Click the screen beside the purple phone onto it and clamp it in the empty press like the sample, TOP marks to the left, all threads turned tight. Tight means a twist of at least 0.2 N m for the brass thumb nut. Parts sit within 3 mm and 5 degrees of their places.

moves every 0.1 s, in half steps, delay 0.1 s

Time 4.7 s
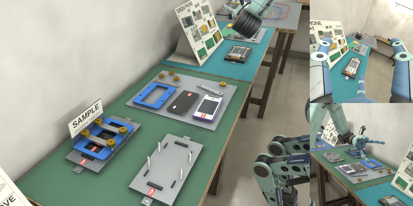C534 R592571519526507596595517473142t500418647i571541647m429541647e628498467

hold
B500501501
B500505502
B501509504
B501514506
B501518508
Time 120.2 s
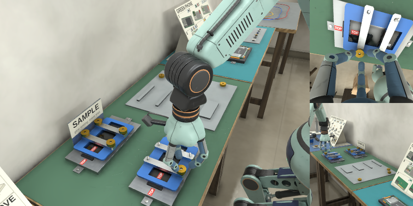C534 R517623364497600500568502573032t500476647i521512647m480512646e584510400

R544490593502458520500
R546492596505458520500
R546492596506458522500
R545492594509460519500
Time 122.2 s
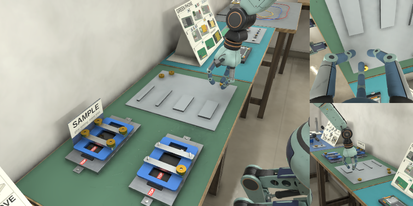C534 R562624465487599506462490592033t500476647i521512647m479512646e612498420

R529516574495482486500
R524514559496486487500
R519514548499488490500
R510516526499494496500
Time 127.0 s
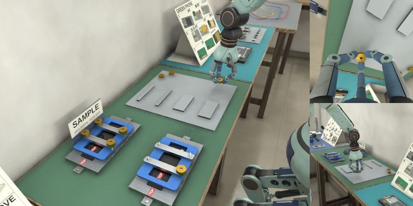C534 R562626473491599506412489546021t500482646i515509646m484509646e608500425

R450478427524402508500
R448482425522404504500
R447486424521404500500
R446492422520402498500
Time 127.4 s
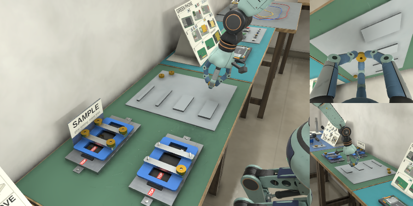C534 R549621454478597512408484463021t500482646i515509646m484509646e616497416

R446496422519402497500
R444500421519404494500
R443500422520404495500
R443500422519402497500
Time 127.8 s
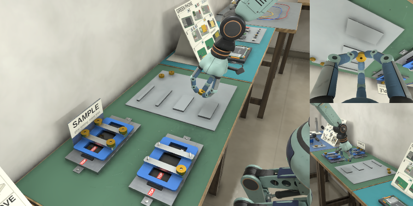C534 R539620439474596510449495414021t500482646i515509646m484509646e614497417

R444500421519402497500
R443500419521402497500
R440500419522404494500
R439502418519404488500
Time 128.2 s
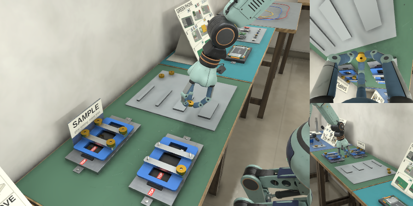C534 R526619422471596505520511403021t500482646i515509646m484509646e607499416

R438504416518404484500
R438504416517406480500
R438502416514408477500
R444502424508416476500
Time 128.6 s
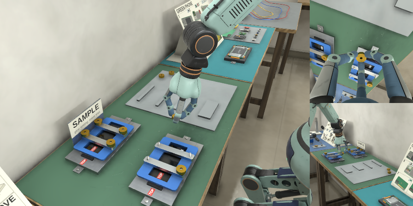C534 R511620401483599501585515450021t500482646i515509646m484509646e588507411

R451504434505426479500
R460504447502440485500
R470506457499452487500
R481512476499472493500
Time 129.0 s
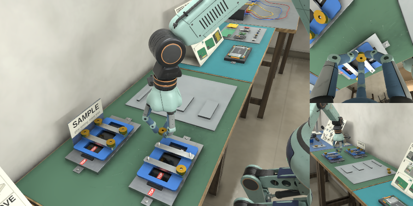C534 R502621387498600501600502500021t500482646i515509646m484509646e575516405

R492516491
R499510499
R501504501499500501500
R501500501
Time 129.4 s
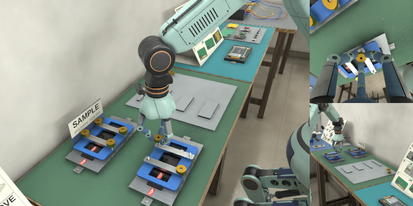C534 R500623385500600500600500508021t500482646i515509646m484509646e573517404

hold
hold
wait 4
R500508500
R501516501500502500500
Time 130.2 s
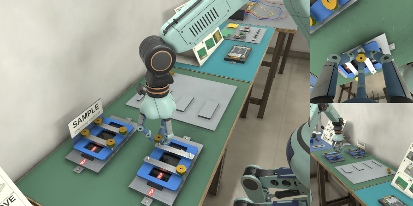C534 R501623385500600500600500508021t500482646i515509646m484509646e573517405

R501516501
R500512500
R500510500
R500508500
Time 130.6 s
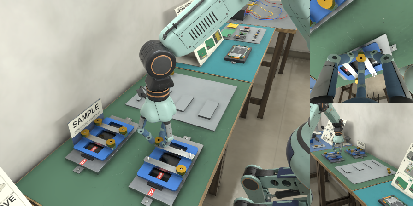C534 R501626385500600500600500507021t500482646i515509646m484509646e572518404

hold
hold
R500504500500510500500
R500504500500528500500
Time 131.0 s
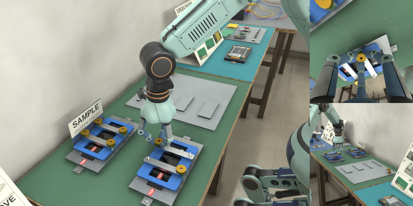C534 R501627385500600500600500507021t500482646i516509646m484509646e572518404

R501504499501564499500
R500504500501600499500
R500504500500616500500t500513494m513490493
R500504500500620500500
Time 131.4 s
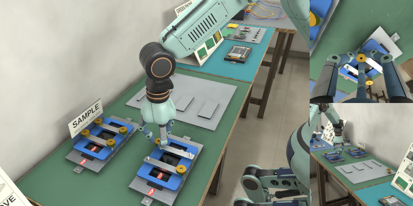C534 R501627385500600500593500463021t500482646i516508646m484510646e572518404

R500504500500620500500
R500504500500618500500
R500504500500618500500
R500504500500620500500
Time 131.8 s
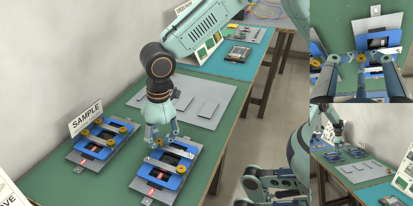C534 R501627385500600500530500405020t500482646i516508646m484509646e572518404

R500504500500618500500
R500504500500620500500
R500504500500622500500
R500504500500620500500
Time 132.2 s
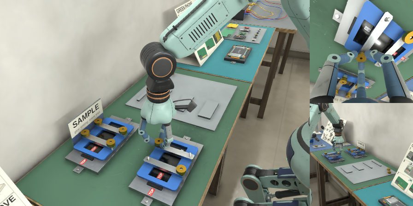C534 R501627385499600500436499423021t500482646i515508646m484509646e572518404

R499504501500620500500
R499504501500618500500
R500504500500620500500
R500504500500620500500
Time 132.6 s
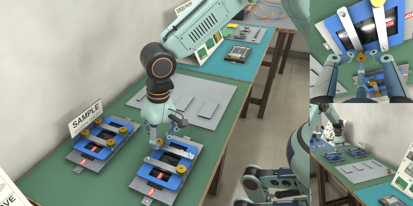C534 R501627385499600500400499490021t500482646i516508646m484509646e572518404

R501502501500620500500
R501502501500618500500
R501504501500620500500
R501504501500620500500
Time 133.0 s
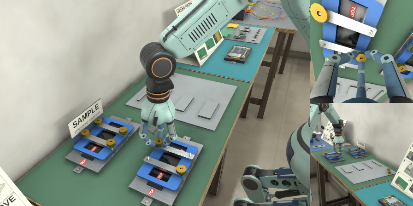C534 R501627385500600500430500571021t500482646i516509646m484509646e572518404

R501502501500620500500
R501502501500620500500
R500502500500620500500
R501502499501618499500
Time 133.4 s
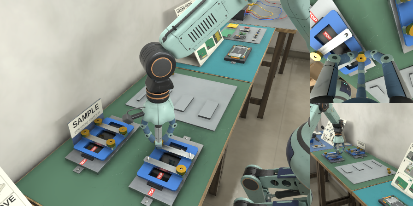C534 R500627385500600500523500597021t500482646i516508646m484509646e572518404

R501502499501616499500
R501502499500610500500
R501502499500570500500
R500502500500526500500
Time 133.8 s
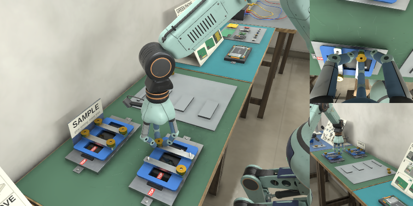C534 R501628385500600500583500556021t500482646i516508646m484509646e572518404

Ri484493492m514491492
R501502499
R501502499500496500500t500510495i488494494m511493494
R501500499500488500500t500503498i496498498m504497498
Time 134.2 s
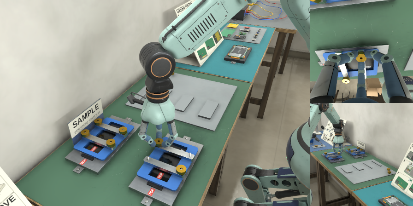C534 R501628385500600500589500546021t500482646i516509646m484509646e572518404

R501496499500472500500t500499500i501500500m499501500
R500496500500434500500t500497500i503501500m497502500
R500498500500400500500t500497500i503501500m497502500
R500500500500384500500
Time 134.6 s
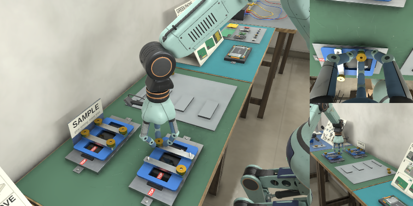C534 R501627385500600500575500567025t500479646i518510647m482510646e572518404

R500500500500382500500i502501500
R500500500500382500500t500499500
R500500500500382500500i501501500
R500500500499382499500
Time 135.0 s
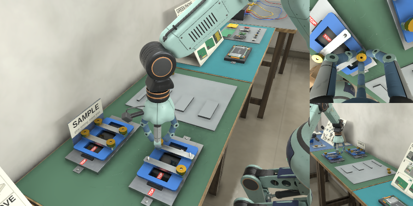C534 R501627385500600500496500600030t500477646i520511647m480511646e572518404

R500500500499382499500
R500500500500384500500
R500500500500382500500
R500500500500382500500
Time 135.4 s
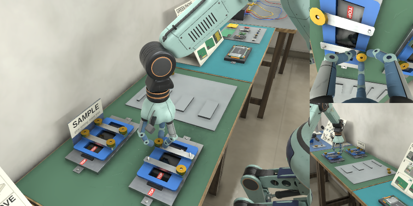C534 R501627385500600500414500551031t500477646i521512647m480511646e572518404

R500500500500382500500
R500500500500380500500
R500500500499380499500
R500500500499382499500
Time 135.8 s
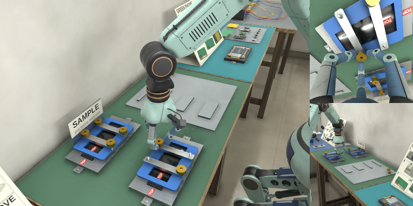C534 R501627385499600500403499476031t500477646i521512647m480511646e572518404

R500500500500384500500
R500500500500382500500
R500500500500382500500
R500500500500382500500
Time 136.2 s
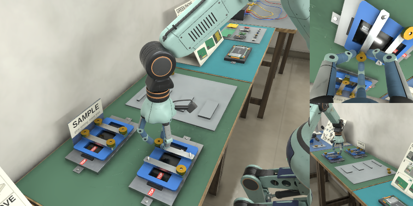C534 R501627385500600500458500409031t500477646i521512647m480511646e572518404

R500500500500380500500
R500500500500382500500
R500500500500384500500
R500500500500382500500
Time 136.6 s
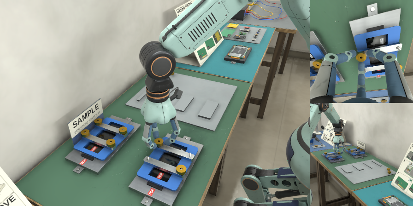C534 R501627385500600500544500410031t500477646i521512647m480511646e572518404

R500500500500382500500
R500500500500382500500
R500500500500390500500
R500500500500432500500
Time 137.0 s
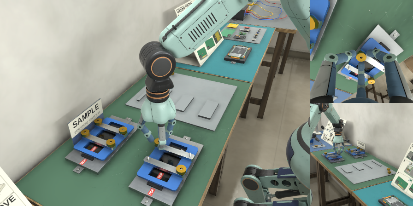C534 R501627385500600500599500488031t500477646i521512647m480511646e572518404

R500500500500476500500
hold
hold
Rt500504501i495498500m504498501
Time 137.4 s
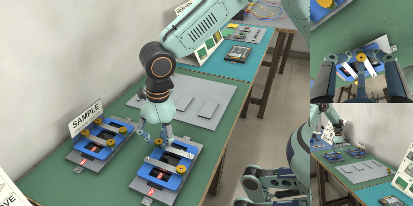C534 R501627385500600500600500508031t500477646i521512647m480511646e572518404

R500502500500502500500
R500502500500504500500t500505500i495497500m504498500
R500500500500504500500t500502499i499499499m502499499
R500500500500510500500t500506497i493496496m508496496
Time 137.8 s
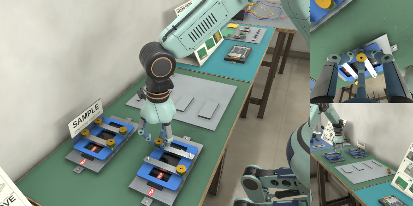C534 R501627385500600500600500506024t500480647i517510647m483510647e572518404

R500500500500524500500t500511495i487492493m513492493
R500500500500562500500t500513494i483491491m517490491
R500500500500598500500m515490491
R500500500500614500500
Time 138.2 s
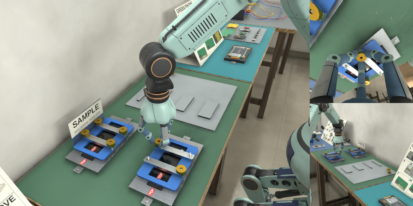C534 R501627385500600500596500473021t500481646i516509646m485509646e572518404

R500500500500616500500
R500498500500618500500
R500498500500618500500
R500500500500618500500
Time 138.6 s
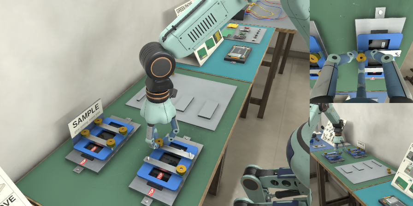C534 R501627385500600500541500409021t500481646i516509646m485509646e572518404

R501500501500620500500
R501498501500620500500
R500498500500618500500
R500498500500620500500
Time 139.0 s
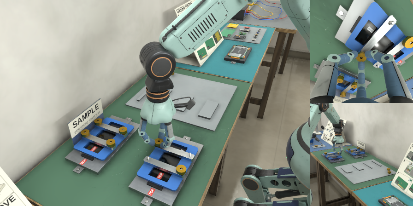C534 R501627385500600500454500411021t500482646i516509646m484509646e572518404

R500498500500618500500
R500498500500618500500
R500498500500618500500
R500498500500618500500
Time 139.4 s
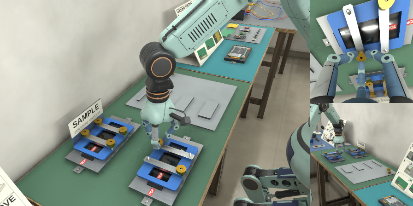C534 R501627385500600500401500490021t500481646i516509646m484509646e572518404

R500498500500620500500
R500498500500618500500
R500498500500618500500
R500498500500618500500
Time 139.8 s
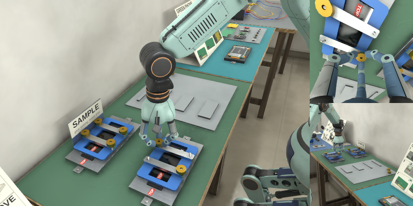C534 R501627385500600500422500563021t500481646i516509646m484509646e572518404

R500498500500620500500
R500498500503618500500
R500498500503620500500t500513494m514490492
R500498500500620500500
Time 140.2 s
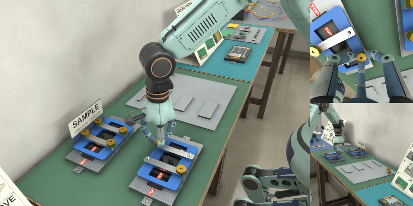C534 R501627385500600501500499600021t500481646i516509646m484509646e572518404

R500498500500618500500
R500498500501618501500
R500498500501610501500
R500498500500568500500
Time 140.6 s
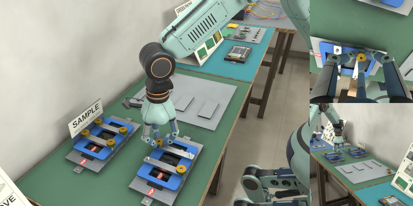C534 R501627385500600500583500556021t500482646i516509646m484509646e572518404

R500498500500526500500
Rt500511495i486494493m512491493
Rt500509496i489495495m510493495
hold
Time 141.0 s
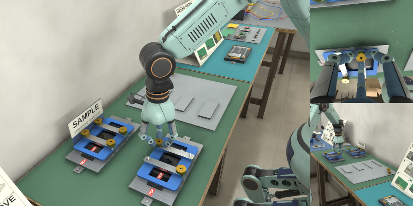C534 R501627385500600500589500546021t500481646i516510646m484509646e572518404

hold
hold
R500496500
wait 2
R500498500500490500500t500507497i492495496m508494496
R500498500500472500500t500502499i497498499m503498499
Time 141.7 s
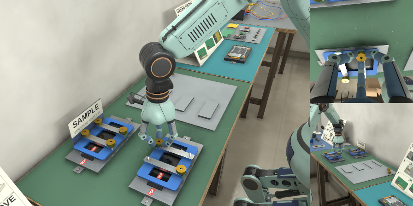C534 R501627385500600500587500549021t500481646i516510646m483509647e572518404

R500496500500436500500t500499500i501500500m499501500
R501498499500402500500t500497500i503501500m498502500
R501498499499386499500t500496500i504501500m497502500
R500500500499380499500
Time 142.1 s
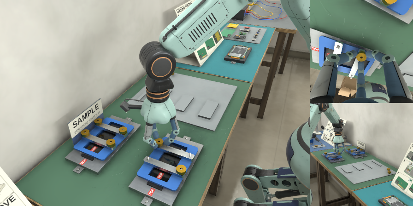C534 R501627385500600500549500587027t500479646i518511647m481510647e572518404

R500502500500382500500t500499500m498501500
R500500500500382500500m499501500
R501500501500382500500t500499500
R501500501499382499500t500499500
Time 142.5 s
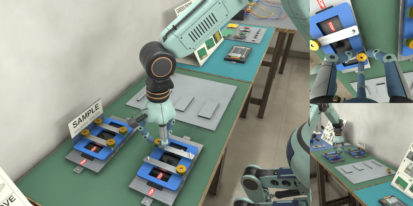C534 R501627385500600500464499593031t500477646i520512647m479511647e572518404

R500500500499382499500i501500500
R500500500500384500500
R500500500500382500500
R500500500499382499500
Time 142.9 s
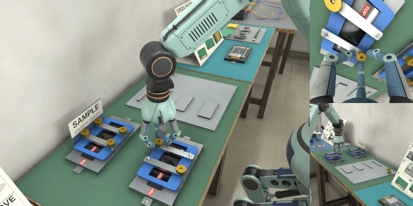C534 R501627385500600500405499531032t500476647i521512647m479511647e572518404

R500502500499380499500
R500500500500382500500
R500500500500382500500
R500500500500382500500
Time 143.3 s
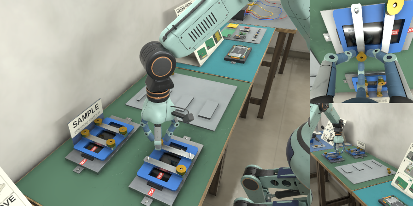C534 R501627385500600500423500437032t500476647i521512647m479511647e572518404

R500500500500382500500
R500500500500382500500
R500500500499382499500
R500500500499382499500
